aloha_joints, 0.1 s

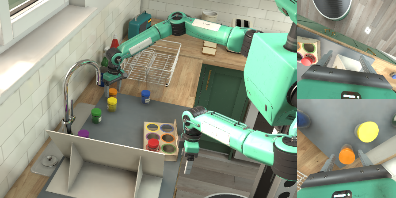R joints 90 46 -114 66 -80 67 -110, 702 -434 81, 1 0 -100, 79 62 1, 75. L joints 99 46 -111 117 88 -74 59, 507 199 164, 1 0 -100, 20 98 0, 90. Torso joints 777. Base. Camera 935 1098 1071, -23 -81 -55, -97 21 9
[1.731, 0.807, -1.941, 2.040, 1.544, -1.289, 1.021, 0.82, 1.568, 0.798, -1.992, 1.151, -1.392, 1.172, -1.917, 0.68, 0.777, 0.000, 0.000, 0.000]

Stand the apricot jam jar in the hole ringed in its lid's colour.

[1.730, 0.807, -1.941, 2.040, 1.544, -1.289, 1.021, 0.82, 1.566, 0.797, -1.991, 1.147, -1.391, 1.173, -1.921, 0.34, 0.777, 0.000, 0.000, 0.000]
